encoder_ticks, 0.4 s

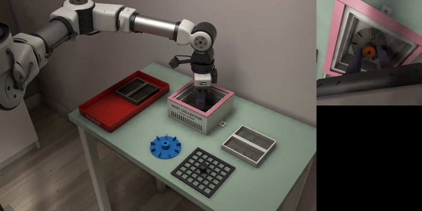R joints -38 91 97 95 90 83 164, 767 -89 52, 0 0 -100, 66 75 0, 35. Torso joints 619. Base. Camera 169 -662 674, 48 63 -61, 78 -63 -5
1618,3080,3152,3134,3073,2993,3912,35,619,0,0,2048

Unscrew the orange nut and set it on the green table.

1618,3080,3152,3134,3073,2993,3911,0,619,0,0,2048
